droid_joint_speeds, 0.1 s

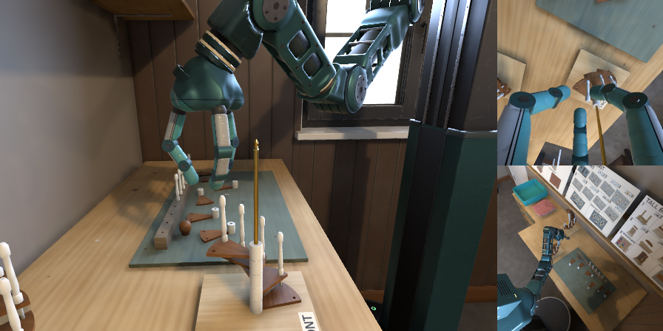R joints -46 49 75 -28 -92 -137, 518 382 206, 2 7 -100, -100 8 -1, 30, tips 0 -24 153, 20 12 152, -20 11 153. Torso joints 721. Base. Camera 473 779 337, -3 -96 -28, -100 3 -1

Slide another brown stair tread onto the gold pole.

[0.34, -0.75, 1.24, 0.22, 0.17, -0.22, 0.79, 0.000, 0.000, 0.000, 0.000, 0.000, 0.000, 0.000, 0.000, 0.000, 0.000, 0.000, 0.000, 0.00]
